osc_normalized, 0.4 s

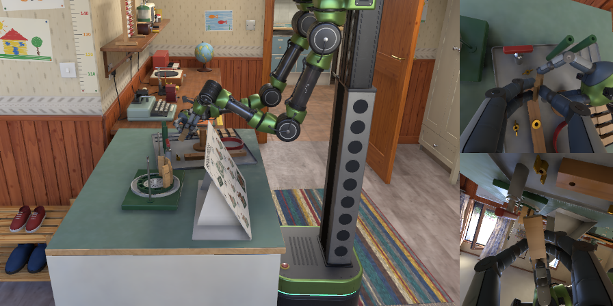R 645 67 130, 0 97 -26, -91 -11 -41, 20, tips 0 -19 144, 12 18 147, -12 19 146. L 622 87 169, 45 -15 -88, 1 -99 17, 3, tips 0 10 144, 12 -9 146, -12 -10 146. Base. Camera 416 1827 790, 1 -92 -39, -100 -2 2

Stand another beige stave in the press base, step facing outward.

[0.003, -0.002, 0.004, 0.000, 0.000, 0.000, 0.61, 0.000, -0.172, 0.075, 0.000, 0.166, 0.064, 0.000, 0.160, 0.059, 0.003, -0.003, 0.005, 0.000, 0.000, 0.000, 1.00, 0.000, 0.000, 0.000, 0.000, 0.000, 0.000, 0.000, 0.000, 0.000, 0.000, 0.000, 0.000]
